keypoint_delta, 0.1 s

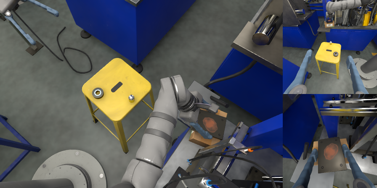R 260 715 177, 65 72 -23, -33 0 -94, 89. L -363 575 507, 74 55 -38, -56 20 -81, 124. Camera 1541, 0 92 38, 100 0 0

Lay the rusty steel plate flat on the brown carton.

R498504500496500489501500508 L500500500
